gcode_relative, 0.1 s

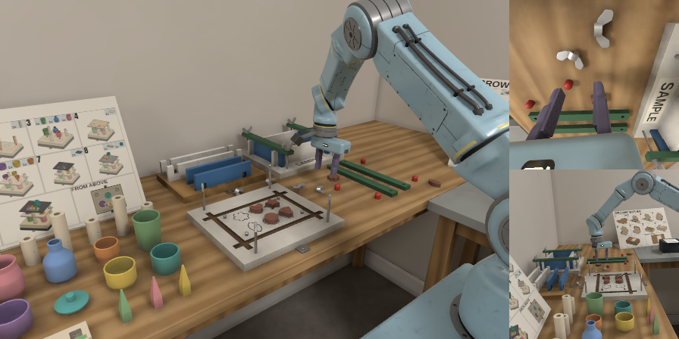R 627 -170 862, -1 9 -100, 99 14 0, 42. Camera -42 525 1251, 75 -53 -39, -58 -82 -1

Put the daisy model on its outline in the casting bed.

G91 G1 X7.8 Y-18.5 Z-0.2 A-1.3 B0.1 C0.8 S42.3
